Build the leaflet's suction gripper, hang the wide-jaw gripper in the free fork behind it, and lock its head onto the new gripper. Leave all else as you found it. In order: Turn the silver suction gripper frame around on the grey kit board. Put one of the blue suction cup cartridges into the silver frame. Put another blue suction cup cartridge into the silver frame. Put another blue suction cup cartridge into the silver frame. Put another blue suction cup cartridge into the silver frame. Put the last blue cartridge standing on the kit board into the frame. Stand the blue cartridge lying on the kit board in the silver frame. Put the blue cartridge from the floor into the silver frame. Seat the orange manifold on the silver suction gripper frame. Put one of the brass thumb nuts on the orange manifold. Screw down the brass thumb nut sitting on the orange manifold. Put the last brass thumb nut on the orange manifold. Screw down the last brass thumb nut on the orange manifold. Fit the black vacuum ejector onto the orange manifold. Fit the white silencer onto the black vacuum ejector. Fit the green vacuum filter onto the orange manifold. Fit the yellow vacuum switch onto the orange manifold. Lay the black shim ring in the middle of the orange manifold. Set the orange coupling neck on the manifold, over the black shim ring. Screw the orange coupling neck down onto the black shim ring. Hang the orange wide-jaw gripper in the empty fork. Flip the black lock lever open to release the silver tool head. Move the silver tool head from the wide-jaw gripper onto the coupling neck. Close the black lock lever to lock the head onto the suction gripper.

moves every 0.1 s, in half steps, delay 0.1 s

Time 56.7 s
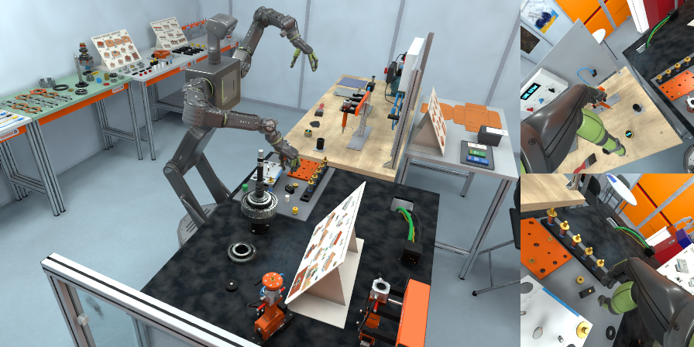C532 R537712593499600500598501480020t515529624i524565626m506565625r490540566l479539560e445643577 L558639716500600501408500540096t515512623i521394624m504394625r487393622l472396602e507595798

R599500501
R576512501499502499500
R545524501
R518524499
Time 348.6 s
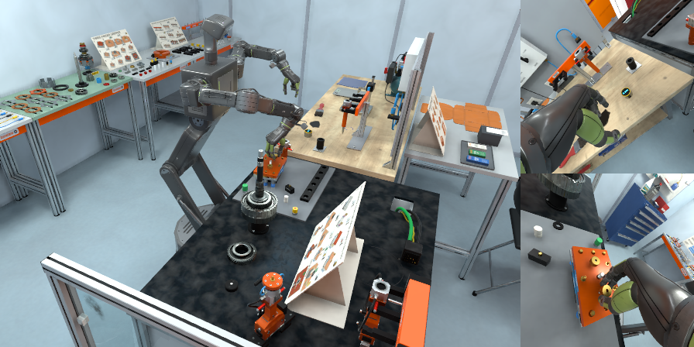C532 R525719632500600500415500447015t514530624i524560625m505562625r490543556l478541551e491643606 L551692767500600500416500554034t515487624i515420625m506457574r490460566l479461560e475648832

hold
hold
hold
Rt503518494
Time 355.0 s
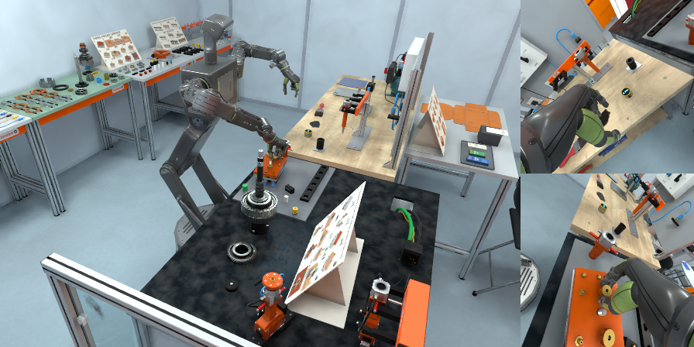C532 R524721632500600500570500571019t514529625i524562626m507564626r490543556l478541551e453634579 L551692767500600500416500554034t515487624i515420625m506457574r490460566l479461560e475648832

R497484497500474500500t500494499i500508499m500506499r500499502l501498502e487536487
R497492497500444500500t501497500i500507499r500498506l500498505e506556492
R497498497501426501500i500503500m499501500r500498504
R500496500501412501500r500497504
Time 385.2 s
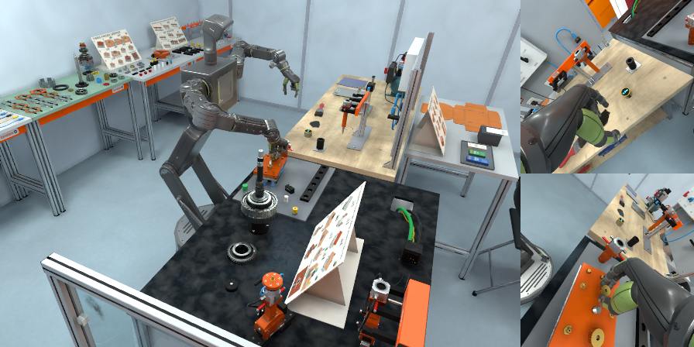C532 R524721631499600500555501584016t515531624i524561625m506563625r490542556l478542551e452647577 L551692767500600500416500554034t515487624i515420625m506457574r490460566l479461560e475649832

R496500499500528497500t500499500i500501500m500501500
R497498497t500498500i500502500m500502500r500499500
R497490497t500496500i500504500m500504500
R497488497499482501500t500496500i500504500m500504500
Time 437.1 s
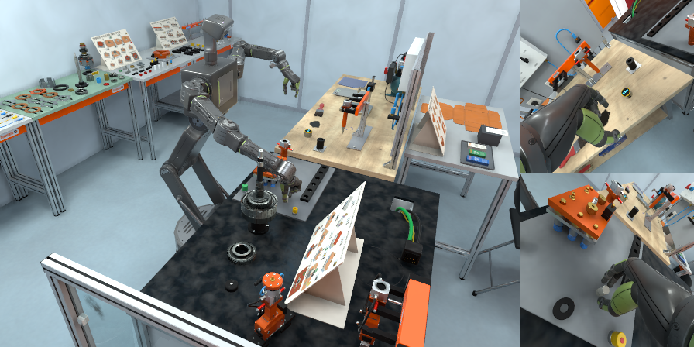C532 R536737574500600500538500593027t515526624i524568626m506568625r490540566l478539560e470668587 L551692767500600500416500554034t515487624i515420625m506457574r490460566l479461560e475648832

Rt500504500i500494500m500495500
Ri500494500m500495500
Rt500503501i500494500m500495500
Rt500499500i499499499m500495500
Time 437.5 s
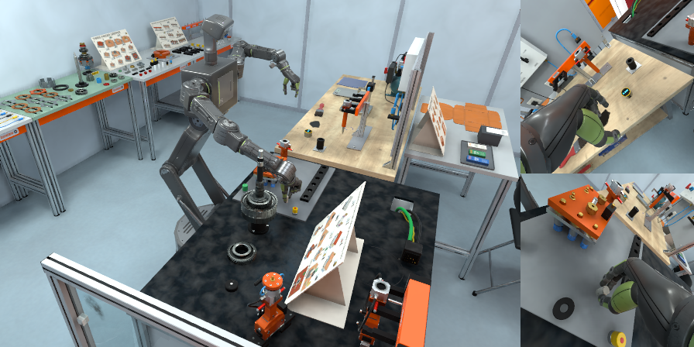C532 R536737574500600500538500593013t515531624i524560626m506560626r490540566l478539560e470668587 L551692767500600500416500554034t515487624i515420625m506457574r490460566l479461560e475648832

Rm500494500
Rt501506499i499496499m500499499
Rt501512497i499493499m500499498r500500498l501500498
Rt501513497m500498498r500500497
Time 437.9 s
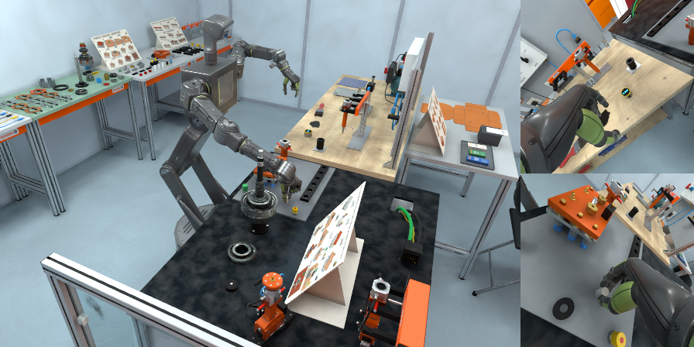C532 R536736574500600500538500593012t515530625i524558625m506556626r490540566l478539560e470668587 L551692767500600500416500554034t515487624i515420625m506457574r490460566l479461560e475648832

Rt501511497l501500497
Ri499493497m500496498r500500497
Rr500500497l500500498
Rr500500497l500500498
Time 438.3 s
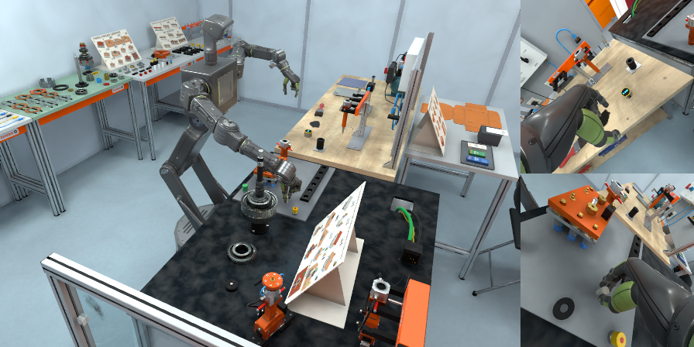C532 R536736574500600500538500593010t514532625i524557626m506557625r490540563l479539557e470668587 L551692767500600500416500554034t515487624i515420625m506457574r490460566l479461560e475648832

R497496500
R497480503t502511497i498493498r500500497l501501498
R497458506
R496430515500502500500r500501497l500501498e471452473
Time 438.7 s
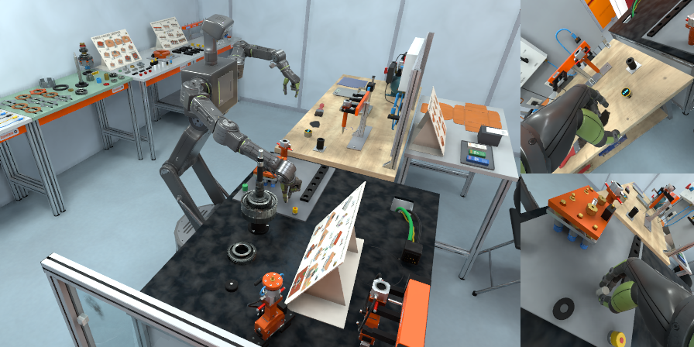C532 R536735574500600500537500593010t514532625i524557626m506557625r490540560l479540554e469667586 L551692766500600500416500554034t515487624i515420625m506457574r490460566l479461560e475648832

R493414530e457440470
R489412549501502499500l500501498e448442470
R488422568501504499500t503511497i498492497r499501499
R486432580l500501499
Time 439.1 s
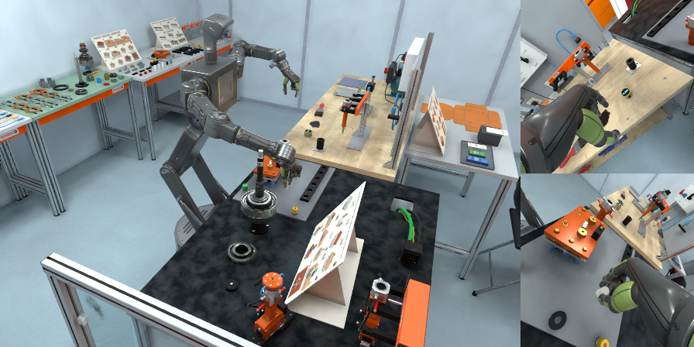C532 R535721578500600499538500592010t514532625i524557626m506557625r491541557l479541552e460656580 L551692766500600500416500554034t515487624i515420625m506457574r490460566l479461560e475648832

R485442590500502500500t503512497r499501499
R485452596501502501500
R485462599501502501500e479474495
R482474599500502500500e490474498
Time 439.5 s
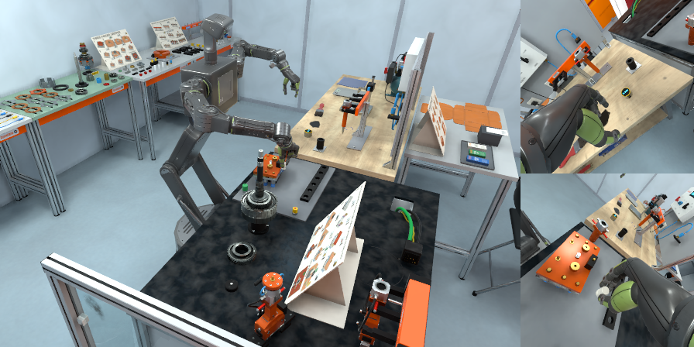C532 R532706599500600499541501591010t515532625i524557626m506556625r490542556l478542551e452649577 L551692767500600500416500554034t515487624i515420625m506457574r490460566l479461560e475648832

R483486595501502499500t501510497m500497499r500501500
R488504568503502500500t500509497i499494498m500497499
R492518535
R496518513t500510497
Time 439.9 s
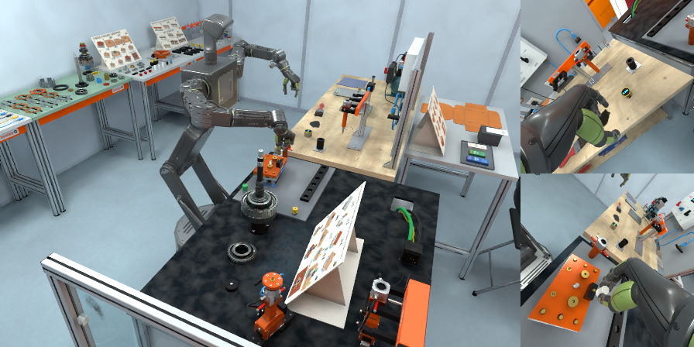C532 R530704618500600500542500591009t516533624i523556625m506557625r490543556l478542551e451646576 L551692767500600500416500554034t515487624i515420625m506457574r490460566l479461560e475648832

hold
Ri499493498
Rt501508498i499495499
Ri499495498
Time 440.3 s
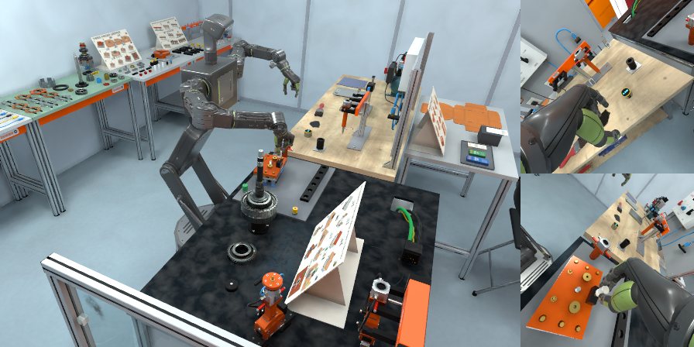C532 R530706620500600500542500591008t515533624i524555625m506557625r490543556l478542551e451647576 L551692766500600500416500554034t515487624i515420625m506457574r490460566l479461560e475648832

hold
hold
hold
R499500499503500500500
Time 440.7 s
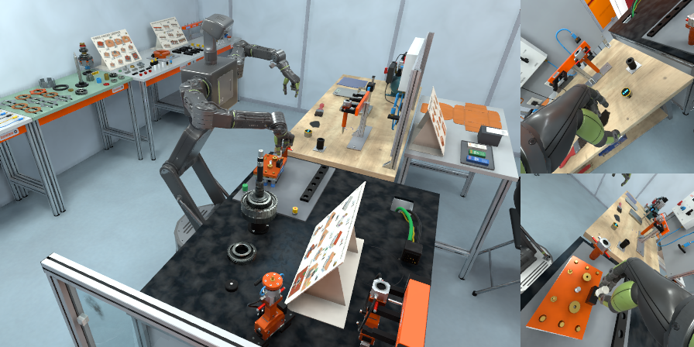C532 R530706620500600500542500591008t516533624i524555625m506557625r490543556l478542551e451647576 L551692767500600500416500554034t515487624i515420625m506457574r490460566l479461560e475648832

R500504497507500502500
R501506496508500503500
R501506496507500504500
R500504497
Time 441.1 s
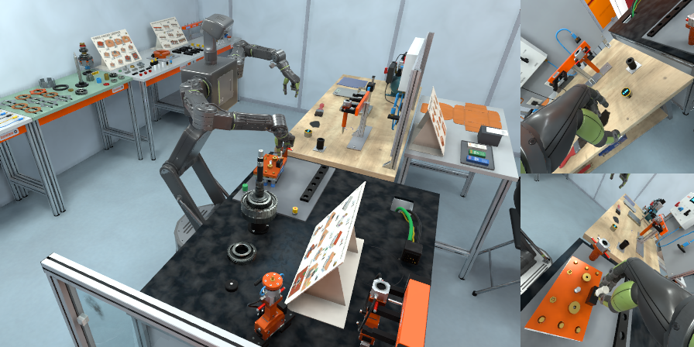C532 R530707619499600504542497591008t516533624i524555625m506557625r490543556l478542551e452648577 L551692767500600500416500554034t515487624i515420625m506457574r490460566l479461560e475648832

R499502499
R497504500
R497508500
R497512500
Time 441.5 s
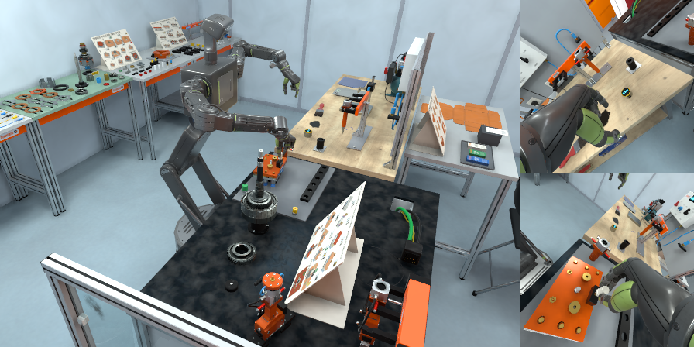C532 R530708619497600506542496591008t516533624i524556625m506557625r490543556l478542551e452649577 L551692767500600500416500554034t515487624i515420625m506457574r490460566l479461560e475648832

R499510499
R499504499t500509498i498493498
Ri498492497
hold
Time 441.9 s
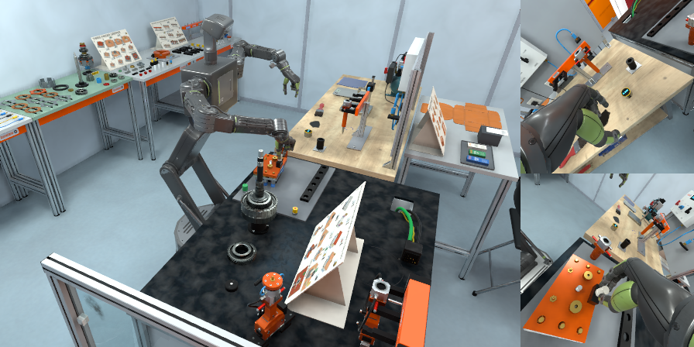C532 R530710619497600506542496590009t516533624i525557626m506557625r490543556l478542551e453650577 L551692767500600500416500554034t515487624i515420625m506457574r490460566l479461560e475648832

Rt501510497
hold
Rt501511497i497492497
Ri497491497
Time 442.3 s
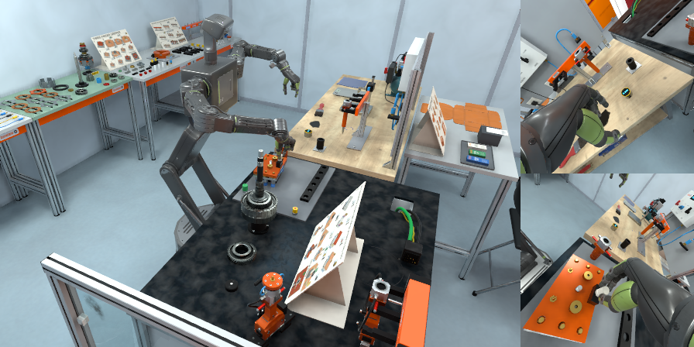C532 R530710619497600506542496590009t515533625i525557625m506557625r490543556l478542551e453650577 L551692767500600500416500554034t515487624i515420625m506457574r490460566l479461560e475648832

hold
Rt501508498i498493498m500498499
Rt500503499i499498499m500499499
Rt500499500i500501500m500501500
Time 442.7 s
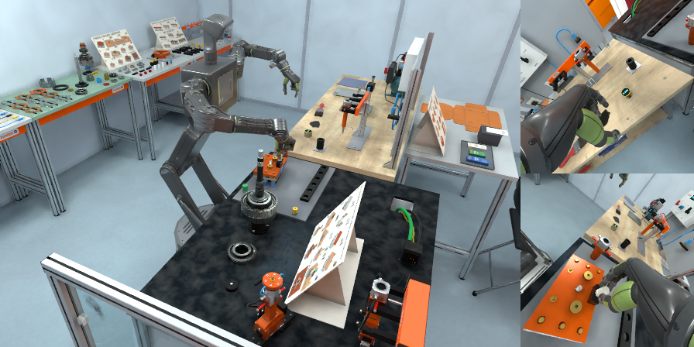C532 R530710619497600506542496590009t515533625i524557626m506557625r490543556l478542551e453650577 L551692767500600500416500554034t515487624i515420625m506457574r490460566l479461560e475648832

Rt500497500i500503500m500503500
Rt500495500i500505500m500505500
Rt500495500i500507499m500507500r500499502l501498502
Rt500498500i499505499m500505500r500498506l500499503
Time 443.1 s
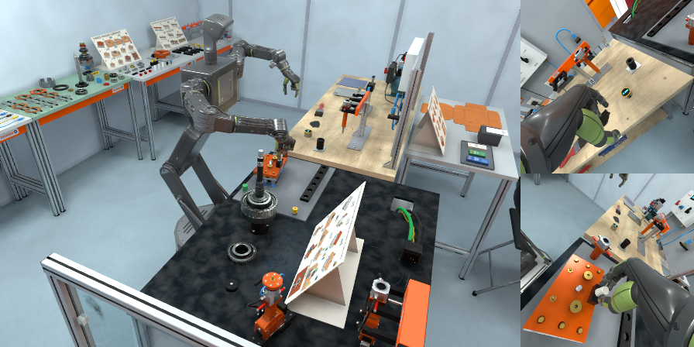C532 R531710619497600506542496590016t515529625i525560626m506560625r490543556l478542551e453650577 L551692767500600500416500554034t515487624i515420625m506457574r490460566l479461560e475648832

Rt500501500r500499504l501498506
Ri499500500r500499503l500499504
Rr500500502l500500503
R497496500r500500502l500500502
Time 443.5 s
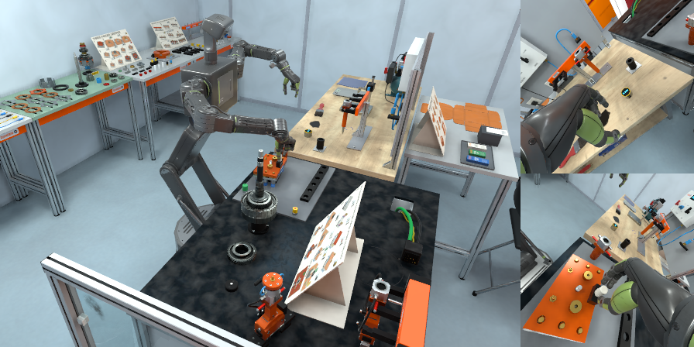C532 R530710619497600506542496590022t515528625i524565625m506565625r490541561l479540556e453650577 L551692767500600500416500554034t515487624i515420625m506457574r490460566l479461560e475648832

R497490500r500500502l501499502
R497484500r500500502l500500501
R499480499r500500502l500500501
R499480499r500500502
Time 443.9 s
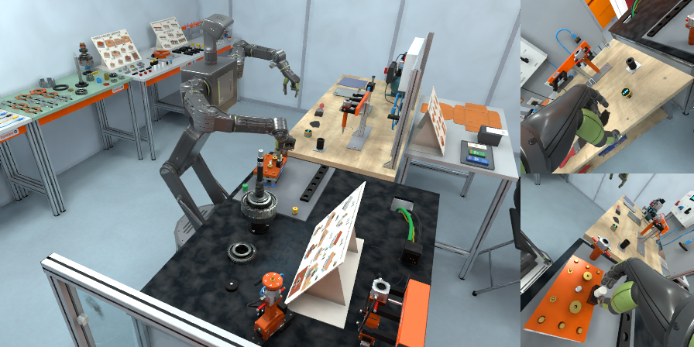C532 R530709619497600506542496590021t515528625i523565625m506565625r490541564l479539559e452650577 L551692767500600500416500554034t515487624i515420625m506457574r490460566l479461560e475648832

hold
R497496500
R497498500t500506500i500496500m500495500
hold
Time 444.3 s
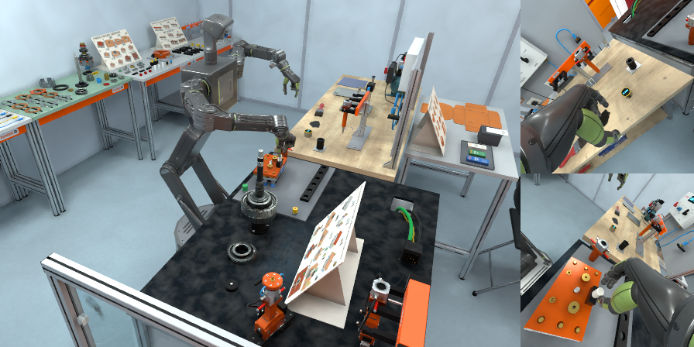C532 R531707619498600506542496590021t515528625i523565625m506565625r490541566l478539559e452649577 L551692767500600500416500554034t515487624i515420625m506457574r490460566l479461560e475648832

Rt500506500i500496500m500495500
Rt500506500i500496500m500495500
Rt500506500i500496500m500495500
Rt500506500i500496500m500495500
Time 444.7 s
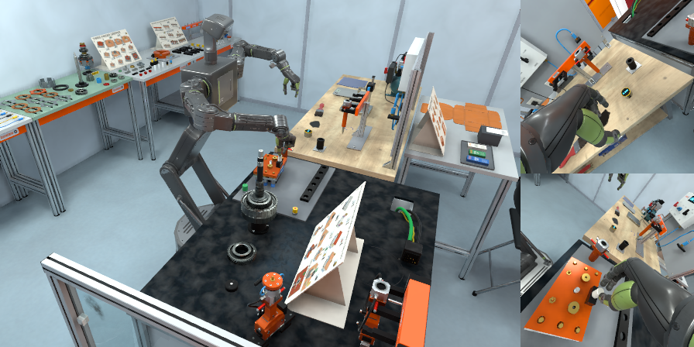C532 R531706619497600506542496590010t515535625i523560625m506560625r490541566l478539559e452649577 L551692767500600500416500554034t515487624i515420625m506457574r490460566l479461560e475648832

Rt500506499i500496500m500495500
Ri500496500m500495500
Ri500495500
Rt500500499i500498500m500499499l501500500
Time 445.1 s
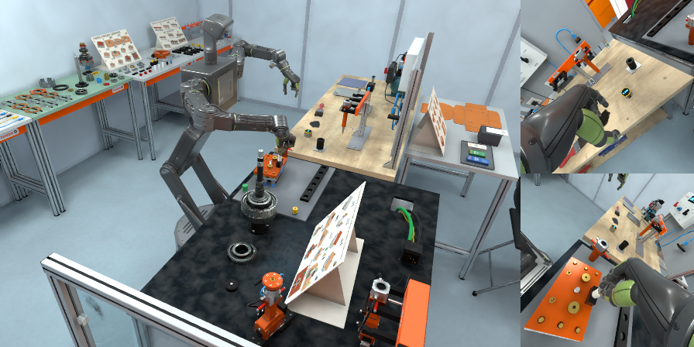C532 R530706619497600506542496590000t515542624i523555625m506553626r490541566l478539559e452649577 L551692767500600500416500554034t515487624i515420625m506457574r490460566l479461560e475648832

Rt500505498i500498499m500497498
Rt501512496i499496498m500494497r500500497l501500498
hold
Rt500503499i500500499m500498499r500500497l501500497
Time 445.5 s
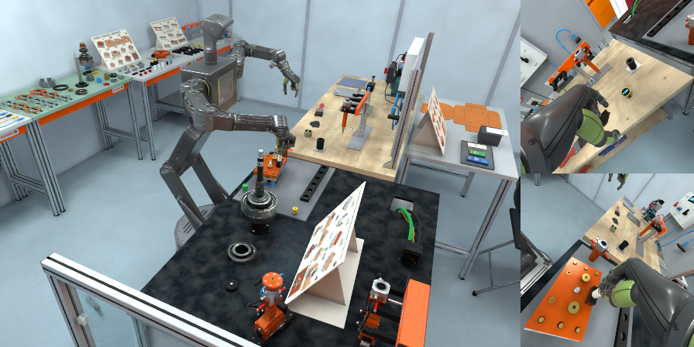C532 R530706619497600506542496590000t515544624i524552625m507551625r490541565l479539559e452649577 L551692767500600500416500554034t515487624i515420625m506457574r490460566l479461560e475648832

R497504500m499498499r500500497
R497508500t500503499i500499500l500500498
R497510500r500501498l500501498e504498501
R497512500t500506499i499497500m500497499l500501499
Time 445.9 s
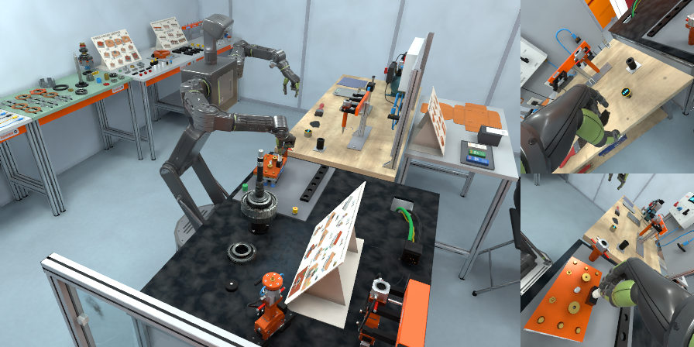C532 R530707619498600506542496590000t516544624i524554625m506551625r490541561l479539556e452649577 L551692767500600500416500554034t515487624i515420625m506457574r490460566l479461560e475648832

R496516501t501512496i498494498m500494497
R497520500t501516494i498492497m499492496r500501498l500501498
R497524500r500501497
R497526500501500501500
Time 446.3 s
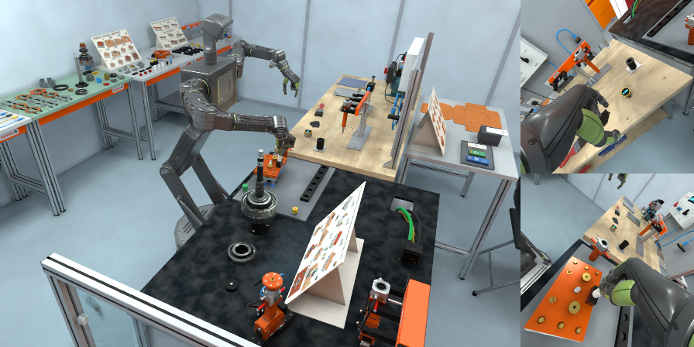C532 R530707619498600506543496590000t516545624i524553625m506551625r490542560l479541554e452649577 L550692767500600500416500554034t515487624i515420625m506457574r490460566l479461560e475648832

R497528503r499501498l500501498
R497530503
Rr500501498
hold
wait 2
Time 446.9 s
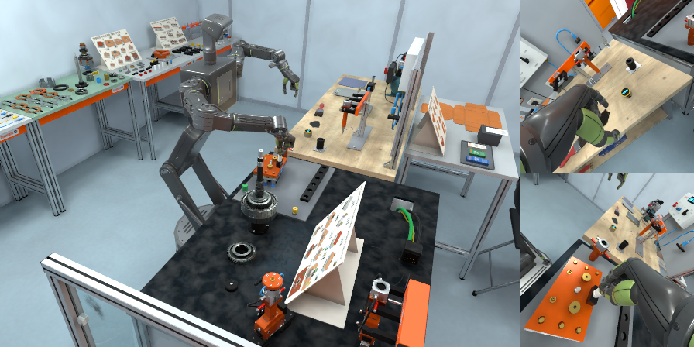C532 R530707619498600506543495590000t516546624i524552625m505550625r490543556l478542551e452649577 L550692767500600500416500554034t515487624i515420625m506457574r490460566l479461560e475648832

hold
R501522501
R503514500500498503500
R503506500
R501498501
R500496503
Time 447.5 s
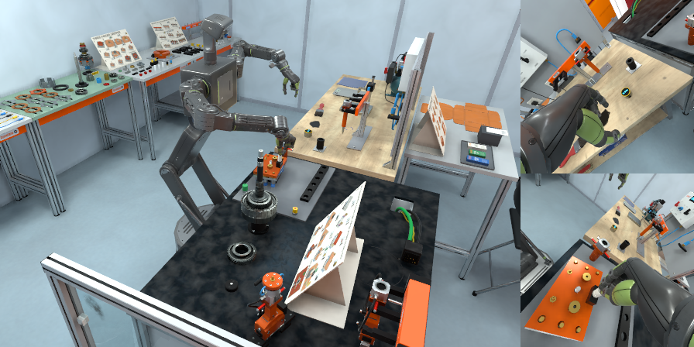C532 R530707619497600506542496591000t516546624i524552625m505549624r490543556l478542551e453649577 L550692767500600500416500554034t515487624i515420625m506457574r490460566l479461560e475648832

R492494500501502499500i498493497
R469486483500502497500t500505497i499499499m500501499r500499502l500499501
R444480462497502497500t500488501i500511501m501514501r500499503l501499503
R426488447t499476501i501517500m501521501r500498508l501498507e420492481
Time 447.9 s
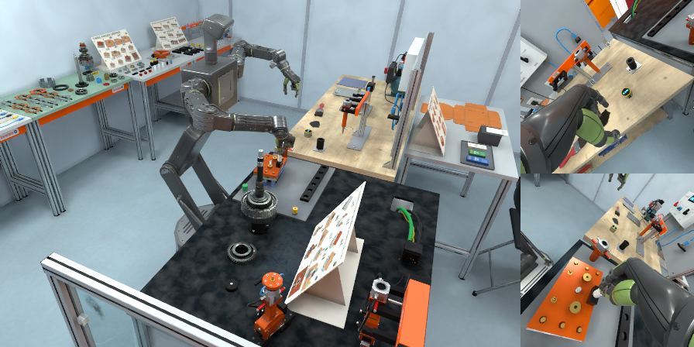C532 R530707619497600506543496590000t516546623i524553625m505550624r490543556l478542551e450649576 L551692767500600500416500554034t515487624i515420625m506457574r490460566l479461560e475648832

R417502438497502500500t499476501i501516500m501519501r500499505l501498506
R415514435497504500500i500511499
R416524437t500494500i499505500m500504500r500500502l500499502
R419532439497502500500
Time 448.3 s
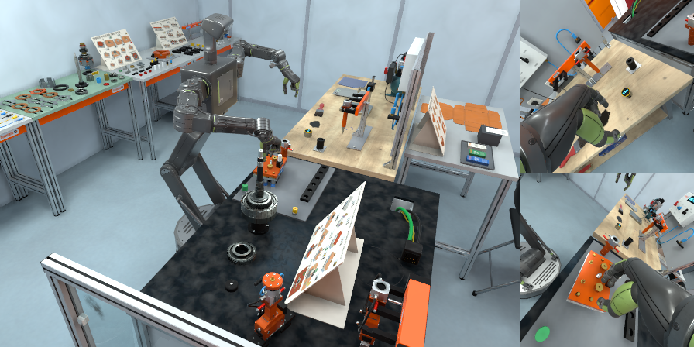C532 R512706605499600503545497589033t515523624i525571625m506571625r490541563l479539558e431649573 L551692767500600500416500554034t515487624i515420625m506457574r490460566l479461560e475647832

R423540444496502501500r500500502
R433554451497502500500r500500502l500500501
R445564461497502500500
R466562477497502500500r500499501
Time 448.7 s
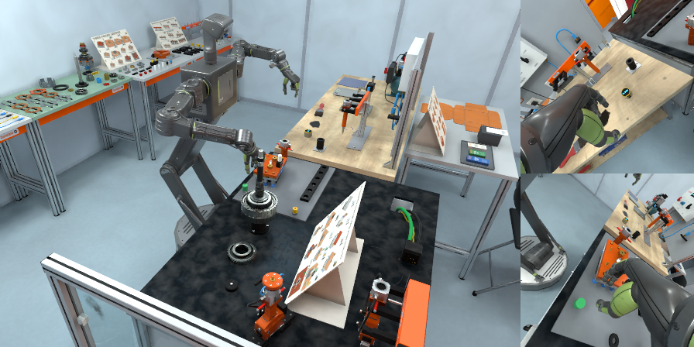C532 R496716593499600502546499589037t515521624i524573625m506573625r490541565l479539559e415653573 L551692766500600500416500554034t515487624i515420625m506457574r490460566l479461560e475647832

R486548491
R497526497
hold
hold
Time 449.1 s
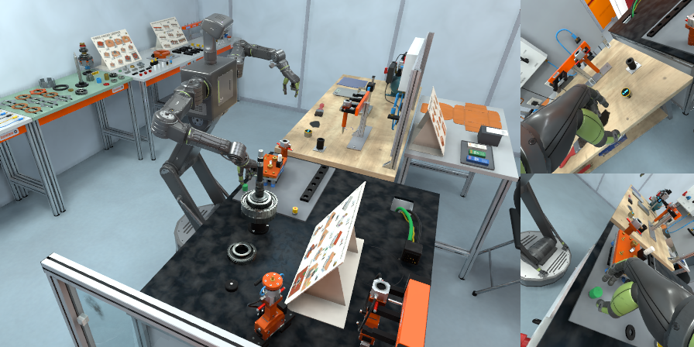C532 R491726590499600500547500588037t515521624i524573625m506573625r490540566l479539560e413655574 L551692766500600500416500554034t515487624i515420625m506457574r490460566l479461560e475647832

R499498501
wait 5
R500498500
hold
hold
R500512503
R501526504499502499500t500501500m500499500
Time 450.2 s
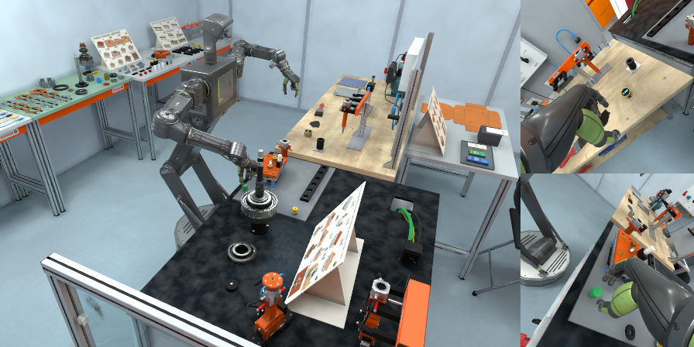C532 R491726590499600500547500588037t515521624i524573625m506573625r490540566l479539560e413655574 L551692766500600500416500554034t515487624i515420625m506457574r490460566l479461560e475647832

R500534503t500506499i500497499m500497499r500500499l500500499
R499534501t500501500i500499500m500499500r499500500l501500500
R499528501t500504500i500498500m500498500r500500499l500500499
R499520501t500499500m500500501r500500501l500500501
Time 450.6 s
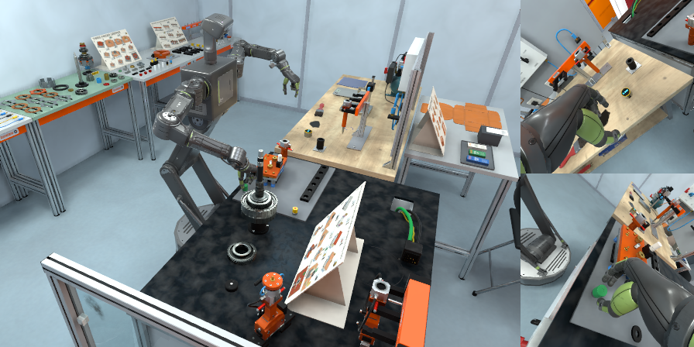C532 R491733590500600500548500588032t515524624i524571625m506571625r490540566l479539559e415656573 L551692766500600500416500554034t515487624i515420625m506457574r490460566l479461560e475647832

Rt500499500
R499502499
hold
Rt500504500i500496500m500494499l500500499
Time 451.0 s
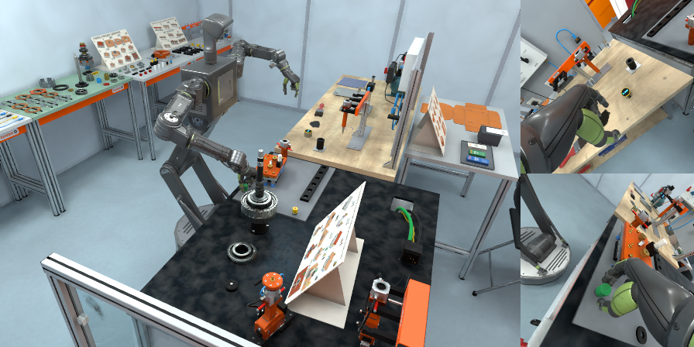C532 R491736590500600500548500588032t515523624i524570625m506571626r490540566l478539560e416657573 L551692766500600500416500554034t515487624i515420625m506457574r490460566l479461560e475647832

hold
Rt500504500i500496500m500494499
Rt500504500i500496500m500495500
Ri500496500m500496500
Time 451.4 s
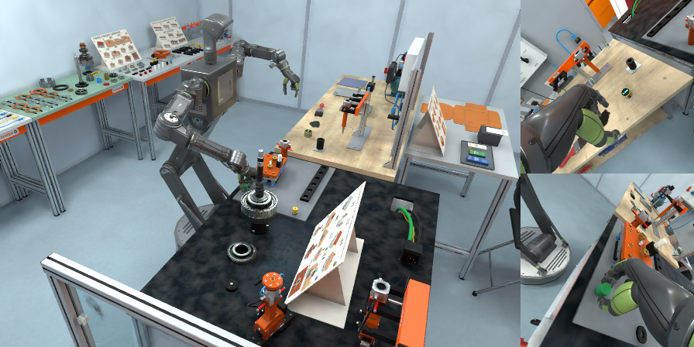C532 R491736590500600500548500588024t515527624i524567625m506565625r490540566l478539559e416657573 L551692766500600500416500554034t515487624i515420625m506457574r490460566l479461560e475647832

Rt500504500i500495500m500496500
Rt500499500i500501500m500495500
Rt500503499i499498499m500499499r500500499
Rt501509498i499496499m500498499r500500498l501501499
